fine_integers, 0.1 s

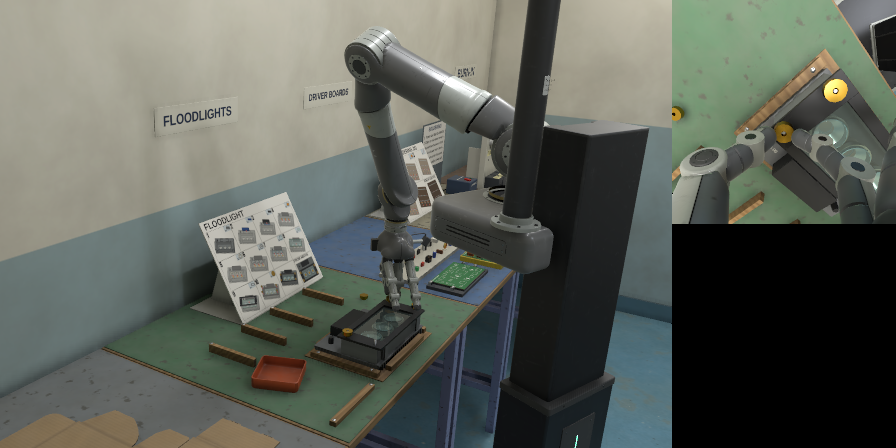R 448 -15 112, 0 -1 -100, -93 37 0, 16, tips 0 -21 176, 30 118 163, 0 19 178, -30 125 157. Base. Camera -789 1114 830, 76 -57 -31, -59 -81 4
44782,-1464,11158,17550,-26023,97,1622,0,-2079,17587,3034,11824,16272,0,1873,17837,-3034,12483,15675,0,0,0

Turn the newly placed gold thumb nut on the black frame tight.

44719,-1343,11132,22624,-21659,-41,1626,0,-2149,17566,3034,12324,15872,0,1872,17852,-3034,12500,15637,0,0,1
